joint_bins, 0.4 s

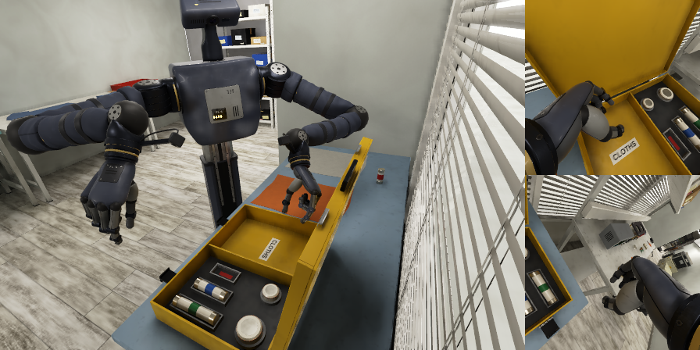R joints 82 65 -75 118 -130 97 -110, 524 -348 295, -4 -16 -99, 90 -44 4, 18, tips 15 24 124, 15 70 125, 7 44 74, -10 40 66, -22 39 59. L joints 56 44 -78 124 24 -71 124, 497 56 166, 16 -60 -78, -89 -43 15, 29, tips 15 -16 124, 15 -77 126, 6 -43 75, -10 -41 66, -22 -39 60. Torso joints 753. Base. Camera 1013 -243 622, -81 33 -48, 41 91 -7

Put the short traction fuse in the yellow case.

128 128 128 128 128 128 128 49 128 128 128 128 128 128 128 128 128 128 128 128 128 128 128 115 205 138 165 143 173 126 78 128 128 128 128 128 128 128 128 128 128 128 128 128 128 128 129 128 128 128
